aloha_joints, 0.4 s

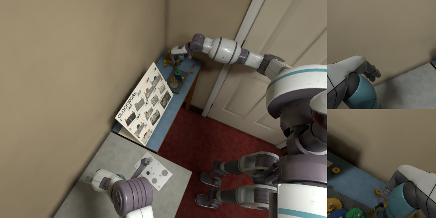R joints -1 54 14 99 46 -58 15, 560 -646 892, 2 0 -100, 97 -24 2, 0, tips 21 41 153, 24 70 155, 9 54 84. L joints 81 66 -67 128 55 -80 61, 595 249 1149, 0 0 -100, -100 0 0, 119, tips 21 14 152, 30 -130 154, 6 -130 154. Torso joints 553. Base. Camera 403 280 1897, 12 -47 -88, -96 -28 2
[1.420, 1.147, -1.177, 2.241, 0.957, -1.403, 1.068, 1.00, 0.021, 0.014, 0.152, 0.030, -0.130, 0.154, 0.006, -0.130, 0.154, -0.019, 0.942, 0.247, 1.733, 0.798, -1.019, 0.269, 0.00, 0.021, 0.041, 0.153, 0.024, 0.070, 0.155, 0.009, 0.054, 0.084, 0.553, 0.000, 0.000, 0.000]

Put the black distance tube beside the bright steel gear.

[1.420, 1.147, -1.177, 2.241, 0.957, -1.403, 1.068, 1.00, 0.021, 0.013, 0.152, 0.030, -0.130, 0.154, 0.006, -0.130, 0.154, -0.022, 0.963, 0.271, 1.761, 0.816, -1.053, 0.282, 0.00, 0.022, 0.048, 0.151, 0.025, 0.064, 0.153, 0.009, 0.054, 0.080, 0.553, 0.000, 0.000, 0.000]
